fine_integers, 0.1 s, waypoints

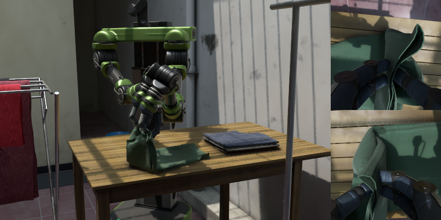R 563 229 957, 0 0 -100, -71 70 0, 0, tips 0 -20 144, 12 -2 145, -12 -2 145. L 691 327 957, 0 0 -100, 67 -74 0, 0, tips 0 15 145, 12 -2 147, -12 -3 147. Base. Camera 2057 913 1328, -92 -35 -18, -36 93 -1
56262,22916,95651,12085,-28992,40,37,0,-1952,14365,1152,-215,14483,-1151,-194,14531,69074,32663,95711,-29273,-11327,5,9,0,1486,14539,1152,-210,14703,-1151,-257,14696,0,0,0

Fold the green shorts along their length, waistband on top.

56242,22866,95571,11995,-28995,-90,0,0,-763,13964,1151,-1074,14033,-1152,-1166,13998,69172,32603,95652,-29261,-11322,19,0,0,-254,13787,1152,1137,14038,-1152,1070,14058,9,-8,-4
